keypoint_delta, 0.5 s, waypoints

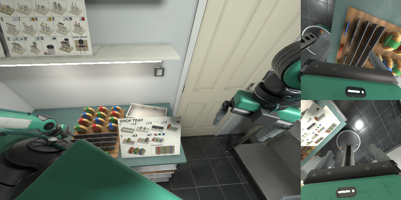R 273 284 173, 0 100 0, 90 0 -44, 110. L -519 637 285, 2 100 -2, -21 2 98, 110. Base. Head 26 43. Camera 809, 0 68 73, 100 0 0

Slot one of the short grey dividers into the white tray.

R500500500500500500500500500 L487502491511498506479503501 B500500500 E500500
